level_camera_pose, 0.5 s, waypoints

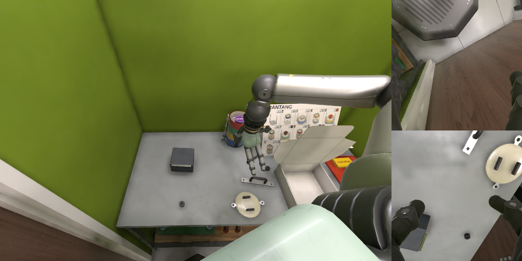R 202 558 405, 0 100 0, 40 0 -92, 78, tips 0 -49 145, 23 102 129, 0 47 146, -23 102 129. L -222 787 -64, 10 98 -20, -52 -12 -85, 126, tips 0 76 145, 23 -74 147, 0 -74 147, -23 -74 147. Base. Head -24 46. Camera 1601, 0 72 69, 100 0 0
R550639351500600500540500408078t500500500i500500500m500500500r500500500 L444697234510598480448488415126t500500500i500500500m500500500r500500500 B500500500 E500500

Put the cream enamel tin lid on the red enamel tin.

R552639350500600500540500408078t500501500 L445696233509598481447488416126 B445495394 E505500
